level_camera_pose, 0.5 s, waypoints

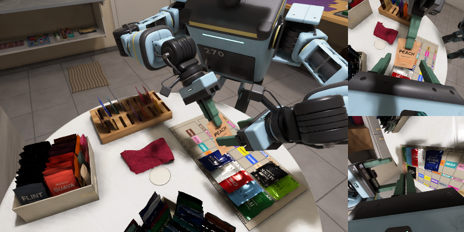R 110 385 413, 47 71 -53, -46 71 54, 5. L 146 382 369, -46 70 54, 75 -1 66, 76. Base. Camera 570, 0 66 75, 100 0 0
R527596353547571447454571554005 L537595342454570554575499566076 B500500500

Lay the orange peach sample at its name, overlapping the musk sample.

R527596353547571447454571554006 L533602347453570554575500566076
